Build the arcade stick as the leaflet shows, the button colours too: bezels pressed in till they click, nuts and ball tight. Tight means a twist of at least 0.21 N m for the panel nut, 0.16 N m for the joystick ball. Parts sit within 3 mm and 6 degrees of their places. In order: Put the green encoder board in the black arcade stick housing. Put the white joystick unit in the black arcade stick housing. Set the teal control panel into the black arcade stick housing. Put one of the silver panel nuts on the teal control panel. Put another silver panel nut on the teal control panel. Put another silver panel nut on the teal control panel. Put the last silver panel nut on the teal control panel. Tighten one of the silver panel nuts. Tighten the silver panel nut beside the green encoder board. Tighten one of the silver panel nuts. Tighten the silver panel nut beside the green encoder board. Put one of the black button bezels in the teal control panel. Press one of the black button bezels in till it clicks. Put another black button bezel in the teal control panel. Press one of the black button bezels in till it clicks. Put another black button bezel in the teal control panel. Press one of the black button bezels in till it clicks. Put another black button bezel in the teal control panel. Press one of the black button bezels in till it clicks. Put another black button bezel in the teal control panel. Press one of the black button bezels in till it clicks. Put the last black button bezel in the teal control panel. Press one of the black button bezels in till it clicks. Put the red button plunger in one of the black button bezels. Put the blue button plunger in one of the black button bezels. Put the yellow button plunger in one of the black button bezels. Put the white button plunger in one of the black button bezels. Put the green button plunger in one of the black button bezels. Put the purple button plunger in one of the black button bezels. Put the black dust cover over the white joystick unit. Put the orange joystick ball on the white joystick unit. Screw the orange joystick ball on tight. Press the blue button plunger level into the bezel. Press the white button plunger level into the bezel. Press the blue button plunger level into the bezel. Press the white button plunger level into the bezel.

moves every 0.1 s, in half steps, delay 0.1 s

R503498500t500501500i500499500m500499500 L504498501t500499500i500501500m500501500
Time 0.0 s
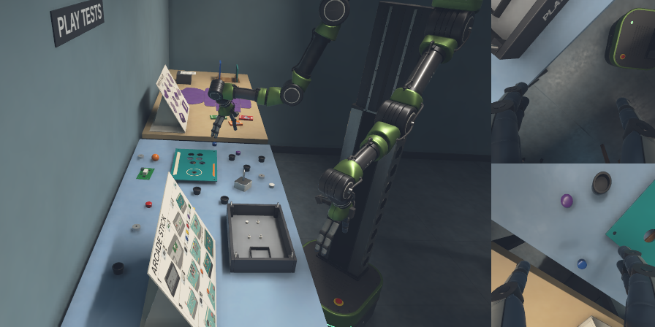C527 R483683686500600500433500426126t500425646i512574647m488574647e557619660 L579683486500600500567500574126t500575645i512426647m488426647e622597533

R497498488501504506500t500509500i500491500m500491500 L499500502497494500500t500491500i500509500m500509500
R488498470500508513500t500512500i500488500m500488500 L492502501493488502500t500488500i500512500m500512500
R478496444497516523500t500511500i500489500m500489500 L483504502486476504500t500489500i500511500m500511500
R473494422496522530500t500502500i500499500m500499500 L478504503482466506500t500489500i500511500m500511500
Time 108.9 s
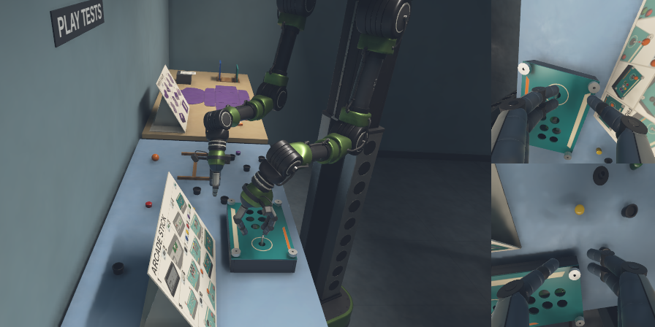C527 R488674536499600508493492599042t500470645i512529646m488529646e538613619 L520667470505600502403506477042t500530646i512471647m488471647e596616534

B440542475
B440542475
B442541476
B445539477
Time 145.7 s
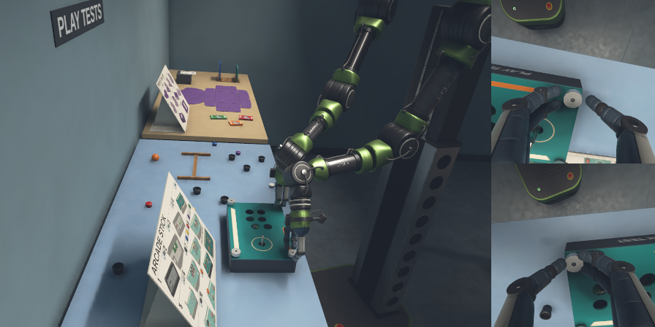C527 R541687540499600500489499401017t500482644i512515646m488517646e586596587 L547687473499600500536501407042t500530645i512472647m488471646e620609517

R503496502501642498500t500521491i500486494m500483493 L503494502501354498500
R503496502500644497500 L503494502501354498500m500501500
R503496502498644499500 L503494502501354498500
R502496501498646499500 L505494504501354498500
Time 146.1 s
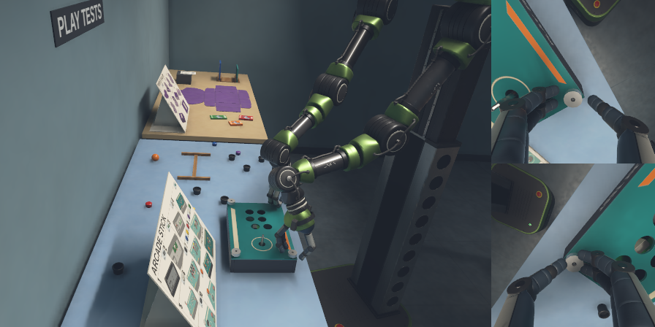C527 R541687540499600500421499439016t500483644i512515645m488517646e579593588 L546687473498600500593501463042t500530646i512471647m488471647e607600510

R503496502498644499500 L505494504502354497500
R502496501498644499500 L503494505504354498500
R502496501498644499500 L502494504503354500500
R502496501498646499500 L502494504503354500500
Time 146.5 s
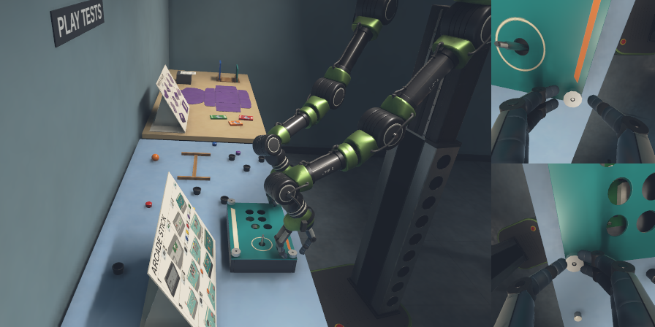C527 R541687540499600501401499515016t500483644i512515645m488517646e583601598 L546687473500600499590501543042t500530646i512471647m488471647e601594502

R502496501497646500500 L503494505502354501500
R503496502497646500500 L502494504502354501500
R503496502497644500500 L502496504503354502500
R503496502497640500500 L502494504503354502500
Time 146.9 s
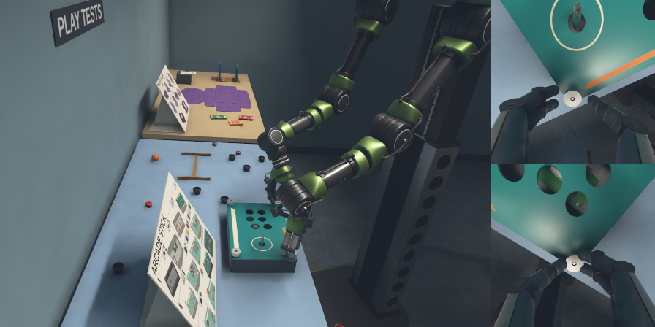C527 R540687540500600501443499582016t500483644i512515646m488517646e593609610 L546686473501600499531501595042t500530646i512471647m488471647e609599500

R503496502496616502500 L502496504502354504500
R503496502498584503500 L501494506500356503500
R503496502498548503500 L500496503500370503500
L500496503502390504500
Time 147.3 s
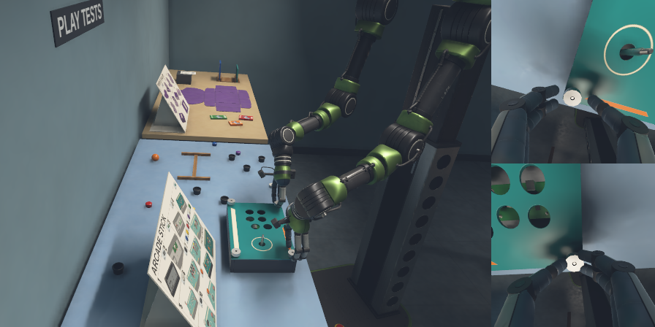C527 R540687540501600500494500600016t500483644i512515646m488517646e601613615 L546686473501600499453501588042t500530646i512471647m488471647e623608506

L500496503500428503500
L500496503500462503500
hold
hold
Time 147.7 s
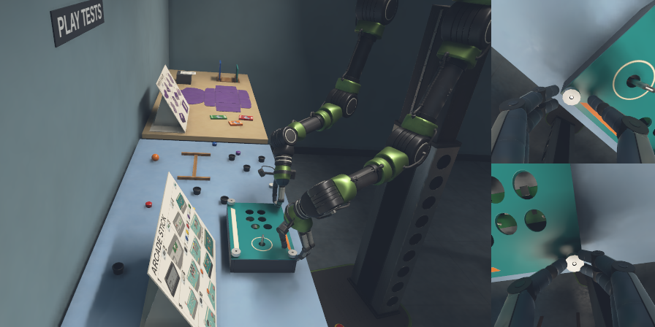C527 R540687540501600500497500600016t500483644i512515646m488517646e601613616 L546686473500600500428500569042t500530646i512471647m488471647e628610510

hold
R503496502499526502500
R503496502500552500500
R503496502502572501500
R503496502500578503500
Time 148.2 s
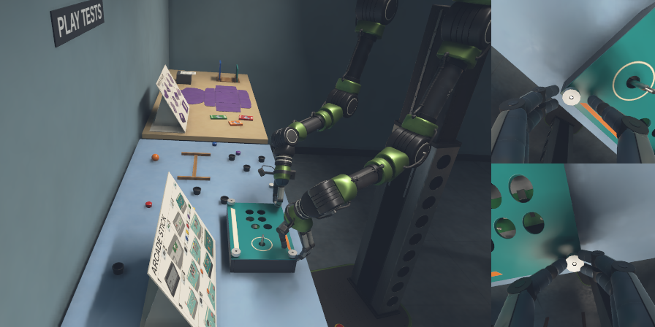C527 R540687540501600500508500600016t500483644i512515645m488517646e602613617 L546686473500600500428500569042t500530646i512471647m488471647e628610510

R505496504500572503500
R505496504499560502500
R506496502499540502500
hold
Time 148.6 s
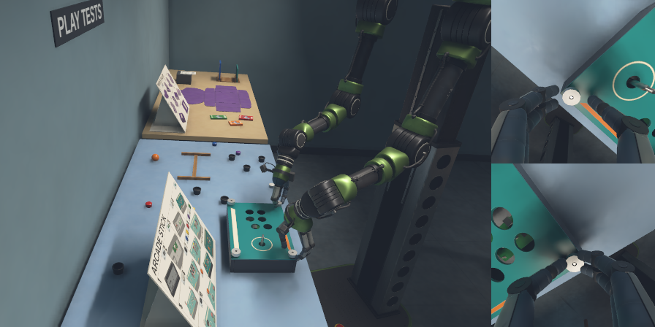C527 R540687540501600500549499587016t500483644i512514645m488517646e606614618 L546686473500600500428500569042t500530646i512471647m488471647e628610510

hold
hold
hold
R503498502500500500500
hold
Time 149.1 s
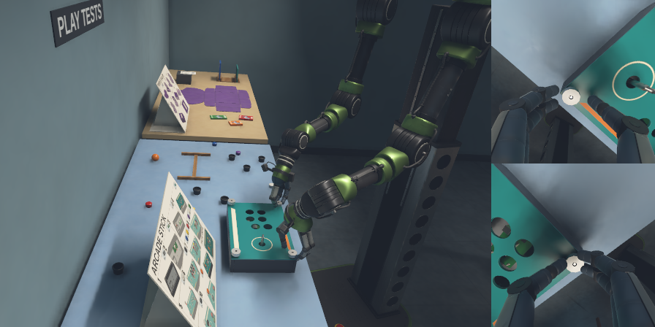C527 R540687540500600500553500585016t500483644i512514645m488517646e606614618 L546686473500600500428500569042t500530646i512471647m488471647e628610510

hold
hold
R504496501500500503500t500517492i500488495m500485494 L503476502
R504496501500496503500t500507497i500495498m500493498 L503456502500498500500
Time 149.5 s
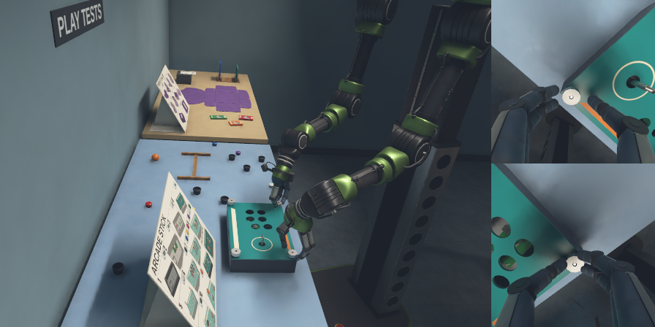C527 R540687540501600500553500585016t500483644i512514645m488517646e606614618 L546686473500600500428500569042t500530646i512471647m488471647e628610510

R506496502500486503500t500499500i500501500m500501500 L502452501498484499500
R506492502499480502500t500498500i500502500m500502500 L502466501498470499500
R504472501500482500500t500497500i500503500m500503500 L502480501500460497500
R504452501500488500500t500497500i500504500m500504500 L502486501500456497500
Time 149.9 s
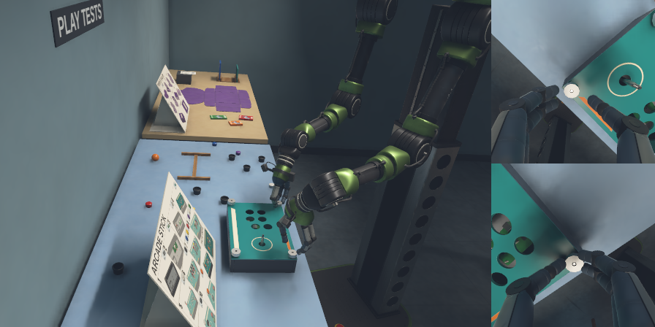C527 R540687540500600500546500589021t500480645i512517646m488519646e606614618 L546680473501600500421501562042t500530646i512471647m488471647e631612512

R500444500503482500500t500490500i500512500m500510500 L499486502500454497500
R499454502506472499500 L499488502500452497500
R498460503508462499500t500492501m500507500 L499488502500452497500
R498464503508458499500i500505501 L497488500498454496500
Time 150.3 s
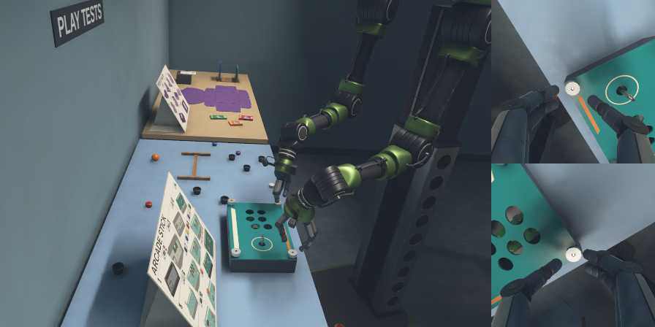C527 R540679540501600502536498593039t500471645i512527646m488527646e605614618 L546678473503600500408502539042t500530646i512471647m488471647e633613514

R499466502508458499500 L497488500498454496500
R499474502507460498500 L499488502497454498500
R502482501507470498500 L502488501497454498500
Rm500501500 L502488501498454499500
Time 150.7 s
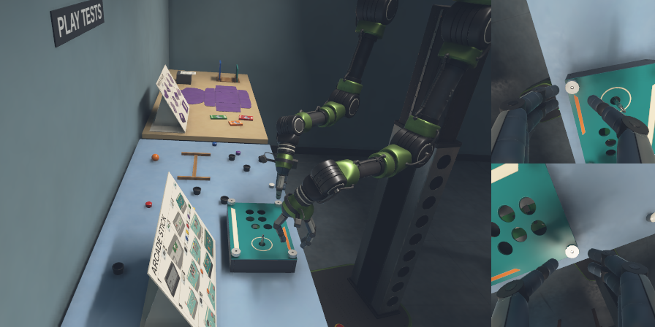C527 R540674540500600506513494599044t500469646i512530647m488529646e602613616 L545676473505600501401505514042t500530646i512471647m488471647e634613516

R502496501 L499486502500454497500
L499488502500454497500
L499490502498454496500
L499492502498456496500
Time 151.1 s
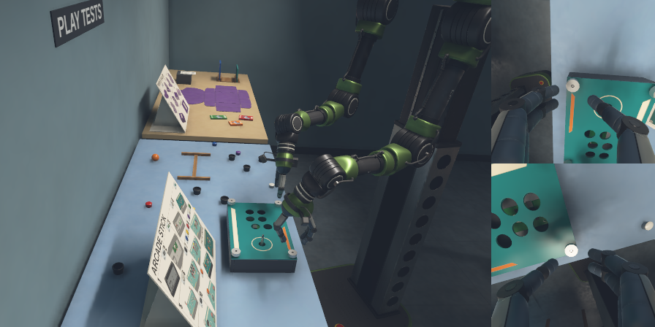C527 R540674540500600508508492599044t500469646i512530647m488530646e602613615 L545674473506600502401506488042t500530646i512471647m488471647e634613517

L500494503498468499500
L502496501498482499500
hold
L502498501
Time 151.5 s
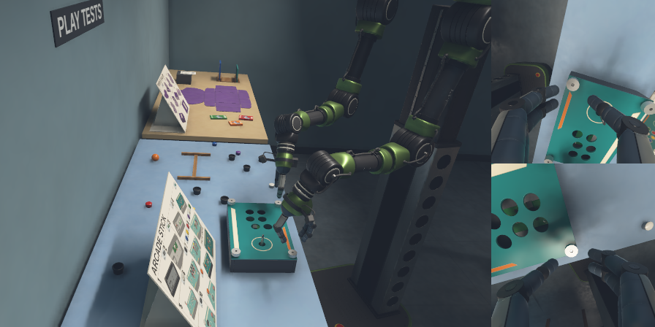C527 R540674540501600508509492599044t500469646i512530647m488530646e602613615 L545674473507600502404507471042t500530646i512471647m488471647e634614518

hold
hold
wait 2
B506498500
B516496500
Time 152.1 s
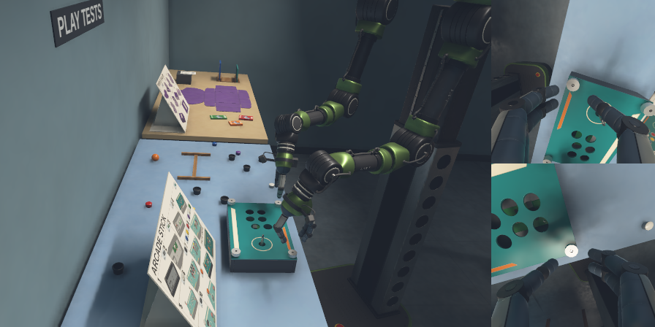C527 R540674540501600508509492599044t500469646i512530647m488530646e601613615 L545674473507600502405508471042t500530646i512471647m488471647e633613518

B529493501
B539491501
B547488501
B551487500
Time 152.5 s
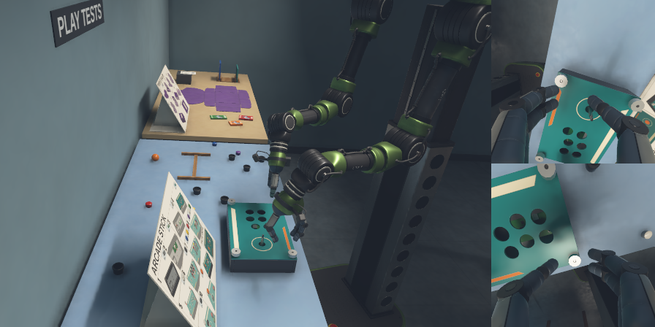C527 R531673539500600508508492599044t500469646i512530647m488530646e591613614 L536673472507600502405507471042t500530646i512471647m488471647e624613517

B552487501
B550488501
B544489501
B536491500
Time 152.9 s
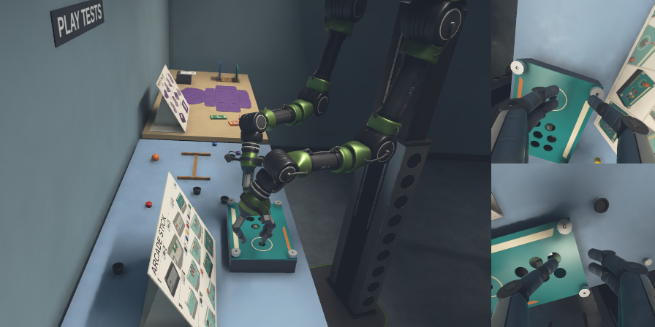C527 R505674537501600508508492599044t500469646i512530647m488530646e566613612 L511674470508600502405508471042t500530646i512471647m488471647e598614515

B526494500
B514497500
hold
hold
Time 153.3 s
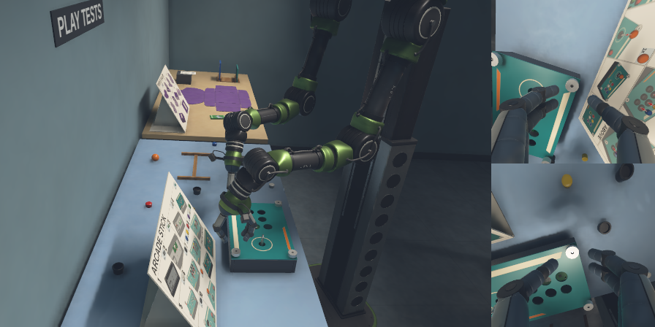C527 R496674536501600508508492599044t500469646i512530647m488530646e559613612 L501674469508600502405508471042t500530646i512471647m488471647e591614515

hold
hold
hold
hold
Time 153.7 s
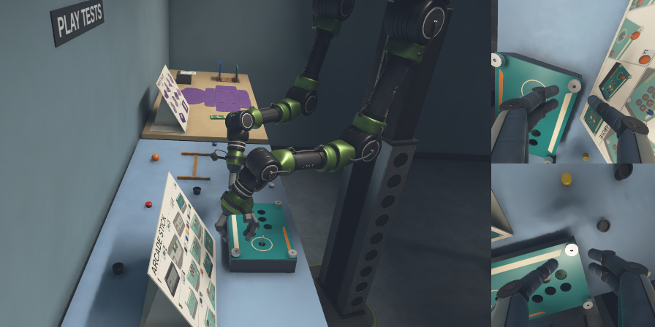C527 R498673536500600508508492599044t500469646i512530647m488530646e558613611 L503673469507600502405507471042t500530646i512471647m488471647e591613514

hold
hold
hold
hold
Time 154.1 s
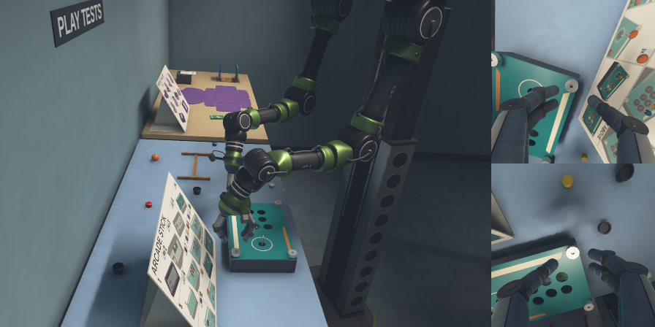C527 R496674536501600508508492599044t500469646i512530647m488530646e558613611 L502674469508600502405508471042t500530646i512471647m488471647e591613514

hold
hold
hold
hold
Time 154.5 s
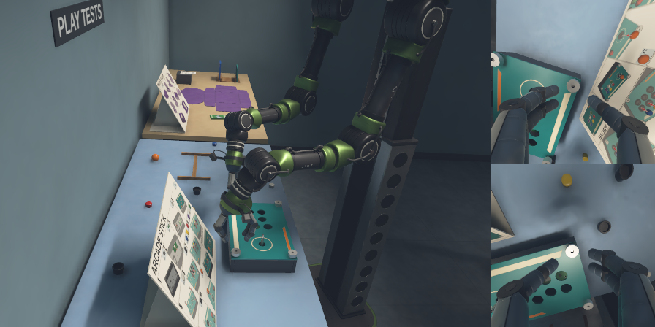C527 R497674536500600508508492599044t500469646i512530647m488530646e558613611 L502674469507600502405508471042t500530646i512471647m488471647e591613514

hold
hold
hold
hold
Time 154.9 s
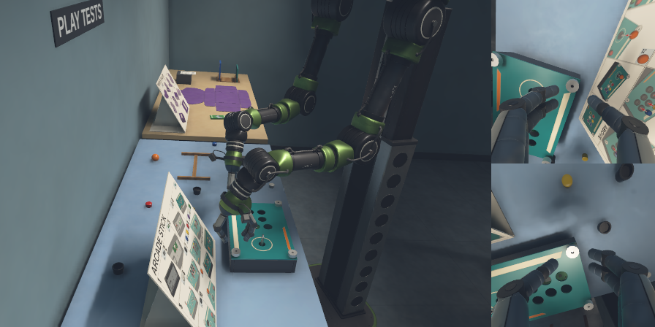C527 R497674536501600508508492599044t500469646i512530647m488530646e558613611 L502674469507600502405508471042t500530646i512471647m488471647e591614514

hold
hold
hold
hold
L500498503
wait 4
L502498501
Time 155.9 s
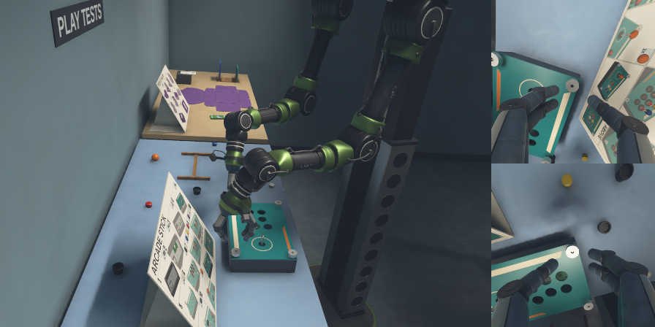C527 R497674536501600508508492599044t500469646i512530647m488530646e558613611 L502674469507600502405508471042t500530646i512471647m488471647e591613514

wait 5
R505518504492488501500t500505500i500495500m500496500 L506518502497492508500t500495500i500505500m500505500
R509538505484478500500 L510536503496486515500
R511556506484476500500t500505500i500495500m500496500 L512556504496486515500t500495500i500505500m500505500
R509560505t500504500i500496500m500496500 L509558505t500496499i500503499m500503499
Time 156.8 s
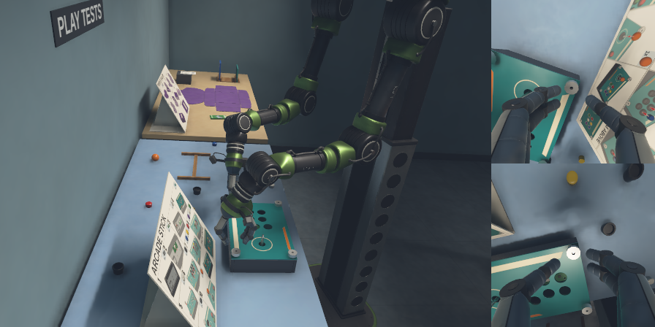C527 R498679536500600502499498600036t500473646i512526647m488527646e559613613 L503678469502600501406502465034t500526646i512475647m488475647e594614516

R503550502t500503499i500497499m500498500 L505552504t500490497i500507498m500508498
R502538501497498500500t500510497i500492498m500493499 L502538501499498502500t500499500i500501500m500501500
R500522500t500503499i500498499m500499500 L500522500
Rt500507498i500494499m500495499
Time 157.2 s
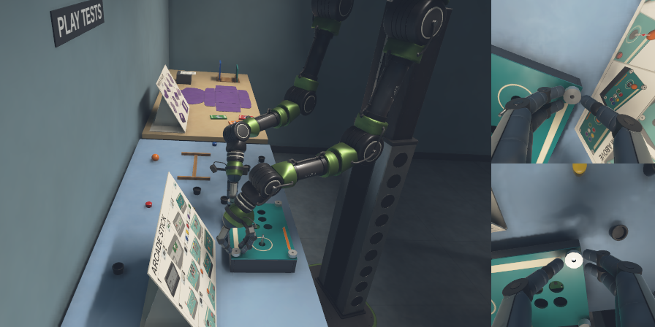C527 R498685536500600500496500600026t500479644i512521646m488523646e559613613 L503685469500600500407500464025t500521644i512479646m488479646e594614516

Rt500495502i500503501m500501501
hold
Rt500494502
Rt500498500
